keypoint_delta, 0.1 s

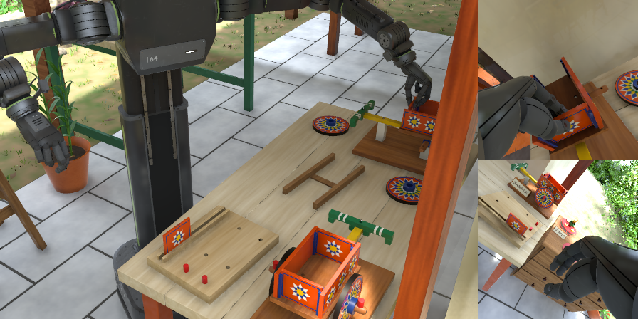R -387 620 955, 0 100 0, 79 0 -61, 19, tips 13 23 105, 20 55 106, 6 55 106, -8 34 55, -18 33 50. L 501 706 1403, -10 97 -20, -89 0 45, 3, tips 12 -28 105, 19 -43 106, 5 -45 105, -8 -34 53, -18 -33 48. Base. Camera 872, 0 54 84, 100 0 0

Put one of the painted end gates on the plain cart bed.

R500500500503500497496500503t500499500i500500500r500500499l500500500 L500503500504499497496499501t501496499i501499500m500501500r500500500l500500500 B500500500
